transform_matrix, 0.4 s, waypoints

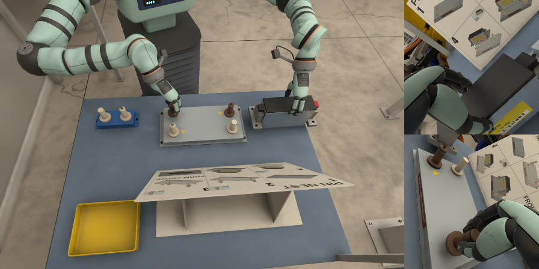R 495 -119 75, 0 0 -100, 94 35 0, 13, tips 13 27 104, 18 52 105, 3 52 105. L 659 225 109, 0 0 -100, -94 34 0, 49, tips 13 -8 105, 17 -70 106, 3 -71 106. Base. Camera 926 -226 677, -43 22 -87, 42 91 3
right matrix: -0.346 0.938 -0.002 0.495 0.938 0.346 0.000 -0.119 0.001 -0.001 -1.000 0.075; gripper: 0.013; thumb: 0.013 0.027 0.104; index: 0.018 0.052 0.105; middle: 0.003 0.052 0.105
left matrix: -0.343 -0.939 -0.003 0.659 -0.939 0.343 -0.003 0.225 0.004 0.001 -1.000 0.109; gripper: 0.049; thumb: 0.013 -0.008 0.105; index: 0.017 -0.070 0.106; middle: 0.003 -0.071 0.106
base: 0.000 0.000 0.000

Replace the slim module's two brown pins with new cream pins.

right matrix: -0.346 0.938 0.000 0.510 0.938 0.346 0.001 -0.141 0.001 0.000 -1.000 0.144; gripper: 0.000; thumb: 0.013 0.033 0.103; index: 0.018 0.049 0.104; middle: 0.003 0.049 0.104
left matrix: -0.343 -0.939 -0.001 0.658 -0.939 0.343 -0.001 0.224 0.001 0.000 -1.000 0.116; gripper: 0.035; thumb: 0.016 -0.049 0.092; index: 0.017 -0.043 0.100; middle: 0.004 -0.055 0.102
